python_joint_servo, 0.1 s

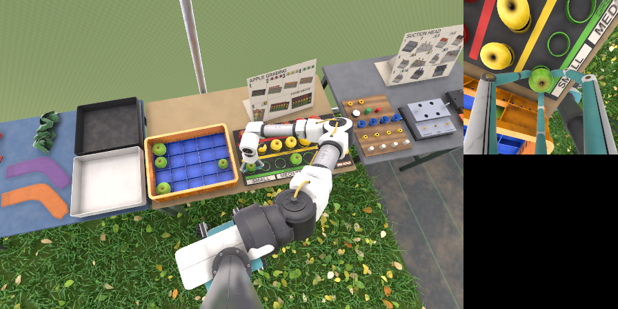R joints 59 60 -97 105 -116 69 65, 345 -277 56, -7 -8 -99, -98 21 6, 47, tips 0 -29 198, 26 16 199, -26 16 199. Torso joints 493. Base. Camera 27 -32 1252, 33 -14 -93, -39 -92 0
arm.servo_j([1.031, 1.043, -1.699, 1.833, -2.024, 1.197, 1.134])
arm.gripper.move(0.047)
arm.move_thumb(0.000, -0.029, 0.198)
arm.move_index(0.026, 0.016, 0.199)
arm.move_middle(-0.026, 0.016, 0.199)
torso.move(0.493)
base.move(0.000, 0.000, 0.000)

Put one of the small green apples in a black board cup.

arm.servo_j([1.013, 1.031, -1.702, 1.812, -2.039, 1.176, 1.135])
arm.gripper.move(0.033)
arm.move_thumb(0.000, -0.005, 0.191)
arm.move_index(-0.008, -0.004, 0.185)
arm.move_middle(0.007, -0.005, 0.186)
